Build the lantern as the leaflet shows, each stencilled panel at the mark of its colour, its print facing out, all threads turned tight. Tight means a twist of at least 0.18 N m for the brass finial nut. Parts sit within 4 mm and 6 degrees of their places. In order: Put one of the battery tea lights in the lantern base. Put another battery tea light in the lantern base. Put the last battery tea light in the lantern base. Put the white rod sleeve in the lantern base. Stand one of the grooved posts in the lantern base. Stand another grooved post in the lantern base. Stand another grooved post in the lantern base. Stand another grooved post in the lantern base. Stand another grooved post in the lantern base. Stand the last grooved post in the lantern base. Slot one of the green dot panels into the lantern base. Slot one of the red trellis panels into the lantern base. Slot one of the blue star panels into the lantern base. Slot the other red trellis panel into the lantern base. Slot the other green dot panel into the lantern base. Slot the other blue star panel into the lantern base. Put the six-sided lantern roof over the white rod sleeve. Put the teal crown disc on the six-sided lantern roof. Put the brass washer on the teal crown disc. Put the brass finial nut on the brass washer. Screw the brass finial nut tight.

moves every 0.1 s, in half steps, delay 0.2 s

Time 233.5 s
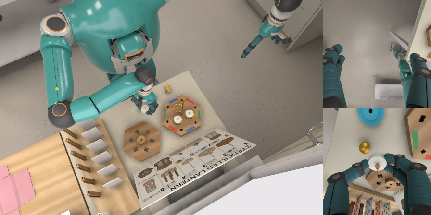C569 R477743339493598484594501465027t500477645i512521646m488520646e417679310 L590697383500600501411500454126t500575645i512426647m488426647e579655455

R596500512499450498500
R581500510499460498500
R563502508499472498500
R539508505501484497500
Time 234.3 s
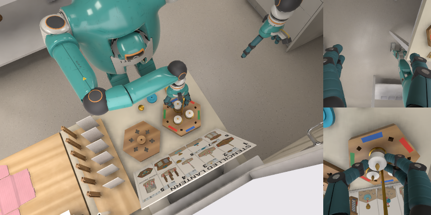C569 R511745344504599483597500524027t500477645i512521646m488520646e441679320 L590697383499600500411500454126t500575645i512426647m488426647e579655455

hold
R501504497
R502508493502500499500
R502512493504500499500
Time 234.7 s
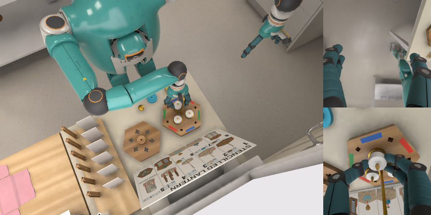C569 R511745343504598483597500524027t500477645i512521646m488520646e441680320 L590697383499600500411500454126t500575645i512426647m488426647e579655455

R501514496
R500514500
R501510502
R500506500
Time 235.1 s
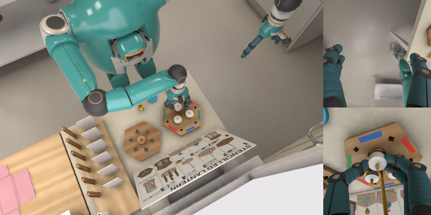C569 R511748343505599485597499524027t500477645i512521646m488520646e441682320 L590697383499600500411500454126t500575645i512426647m488426647e579655455

R500504500
R500506500
R500506500
hold
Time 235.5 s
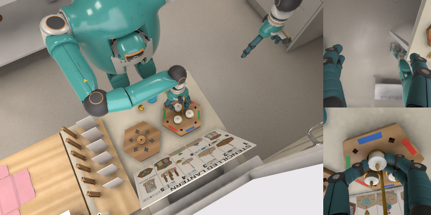C569 R511749343505599485597499524027t500477645i512521646m488520646e441682320 L590697383499600500411500454126t500575645i512426647m488426647e579655455

hold
R498506501
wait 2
R498502501
R498498501
R499496498
R501492497
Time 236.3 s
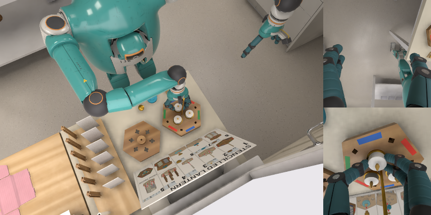C569 R511749343505599485597498524027t500477645i512521646m488520646e441682320 L590697383499600501411500454126t500575645i512426647m488426647e579655455

R501494497
R500502500
R500506500
R500506500
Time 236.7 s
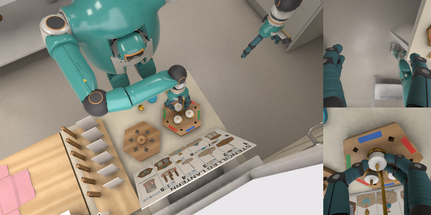C569 R511748342505599485597499524027t500477645i512521646m488520646e441681320 L590697383499600500411500454126t500575645i512426647m488426647e579655455

R500506500
R500506500
hold
R499506498
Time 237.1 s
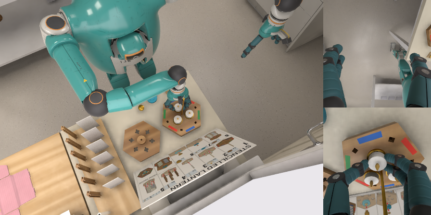C569 R511749342505599485597499524027t500477645i512521646m488520646e441682320 L589697383499600500411500454126t500575645i512426647m488426647e579655455

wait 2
R498504501
R498500501
R498496501
R499492503
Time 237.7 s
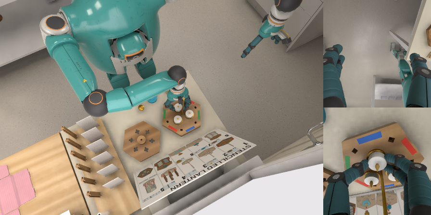C569 R511749343505599485597498524027t500477645i512521646m488520646e441682320 L590697383499600501411500454126t500575645i512426647m488426647e579655455

R499496504
R499504503
R500506500
R500506500
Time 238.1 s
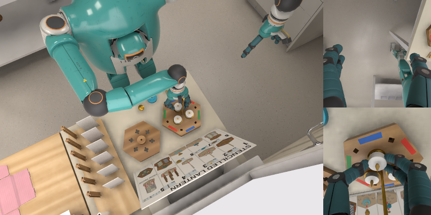C569 R511749343505599485597499524027t500477645i512521646m488520646e441682320 L590697383499600500411500454126t500575645i512426647m488426647e579655455

R500506500
R501506502
hold
hold
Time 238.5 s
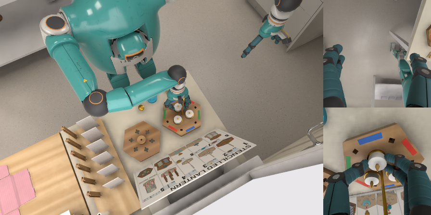C569 R511749343505599485597499524027t500477645i512521646m488520646e441682320 L589697383499600500411500454126t500575645i512426647m488426647e579655455

R498506501
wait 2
R498502501
R498498501
R499496498
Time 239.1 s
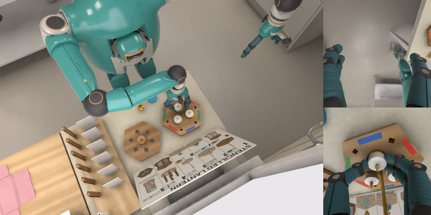C569 R511749343505599485597498524027t500477645i512521646m488520646e441682320 L590697383499600500411500454126t500575645i512426647m488426647e579655455

R501494496
R503496495
R501502497
hold
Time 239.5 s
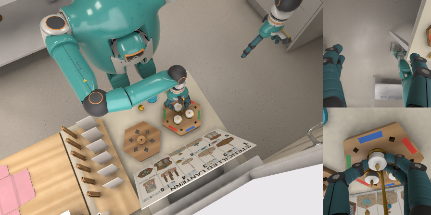C569 R511748342505599485597499524027t500477645i512521646m488520646e441681320 L590697383499600500411500454126t500575645i512426647m488426647e579655455

R500506500
R500506500
R499508498
hold
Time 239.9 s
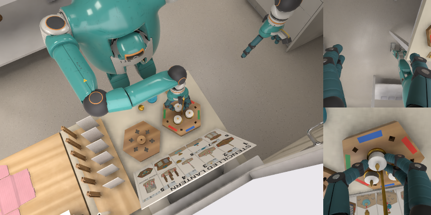C569 R511749342505599485597499524027t500477645i512521646m488520646e441682320 L589697383500600500411500454126t500575645i512426647m488426647e579655455

R499506498
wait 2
R499502498
R499498498
R500496500
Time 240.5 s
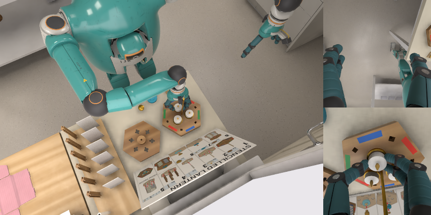C569 R511749342505599485597499524027t500477645i512521646m488520646e441682320 L589697383499600500411500454126t500575645i512426647m488426647e579655455

R499494503
R497496503
R498502501
R500506500
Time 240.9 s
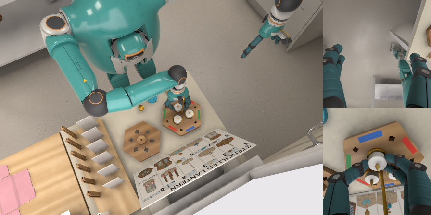C569 R511748343505599485597499524027t500477645i512521646m488520646e440681320 L590697383499600500411500454126t500575645i512426647m488426647e579655455

R500506500
R500506500
R498506501
R498508501
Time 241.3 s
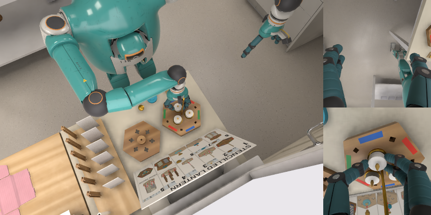C569 R511749343505599485597499524027t500477645i512521646m488520646e440682320 L590697383499600500411500454126t500575645i512426647m488426647e579655455

R498506501
hold
hold
hold
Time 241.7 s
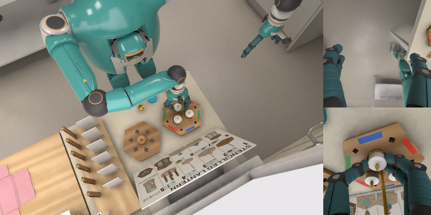C569 R511749343505599485597498523027t500477645i512521646m488520646e440682320 L590697383499600500411500454126t500575645i512426647m488426647e579655455

R498502501
R498498501
R500496500
R504494499
R504496501
R503502501
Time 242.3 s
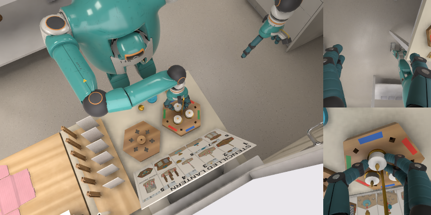C569 R511749343505599485597499523027t500477645i512521646m488520646e440682320 L590697383499600500411500454126t500575645i512426647m488426647e579655455

R500506500
R500506500
R500506500
R500506500
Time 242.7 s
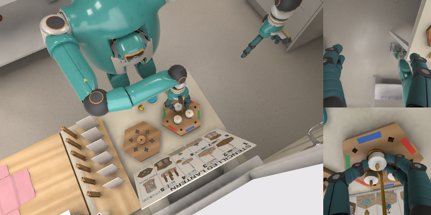C569 R511749343505599485597499524027t500477645i512521646m488520646e441682320 L590697383499600500411500454126t500575645i512426647m488426647e579655455

hold
hold
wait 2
R500502500
R500498500
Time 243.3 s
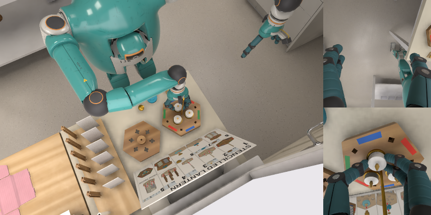C569 R511749343505599485597498524027t500476645i512521646m488519646e441682320 L589697383499600500411500454126t500575645i512426647m488426647e579655455

R500496500
R499494503
R497496503
R499502503
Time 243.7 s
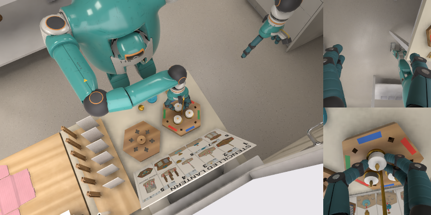C569 R511748343505599485597499524027t500477645i512521646m488520646e441681320 L590697383499600500411500454126t500575645i512426647m488426647e579655455

R500506500
R500506500
R500506500
hold
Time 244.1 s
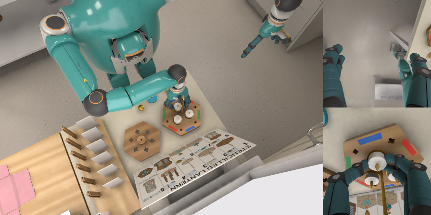C569 R511749343505599485597499524027t500477645i512521646m488520646e441682320 L590697383499600500411500454126t500575645i512426647m488426647e579655455

hold
hold
R498506501
hold
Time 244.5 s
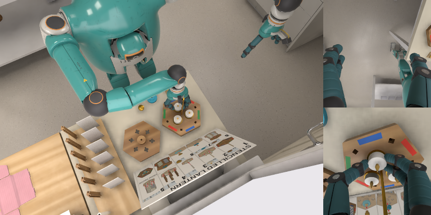C569 R511749343505599485597499524027t500477645i512521646m488520646e441682320 L590697383499600500411500454126t500575645i512426647m488426647e579655455

hold
R500504500
hold
R499502498
hold
R499504498
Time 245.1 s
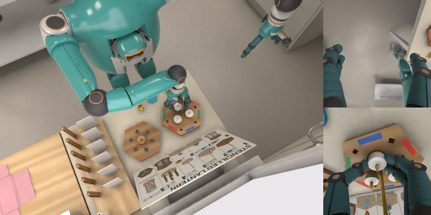C569 R511749343505599485597499524027t500477645i512521646m488520646e441682320 L589697383499600500411500454126t500575645i512426647m488426647e579655455

hold
hold
hold
Rt500516494i500488497m500489497
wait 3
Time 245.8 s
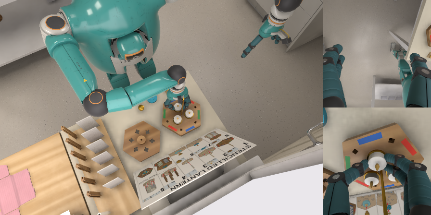C569 R511749343505599485597498524027t500477645i512521646m488520646e441682320 L590697383499600500411500454126t500575645i512426647m488426647e579655455

R500500500500500500500
hold
hold
hold
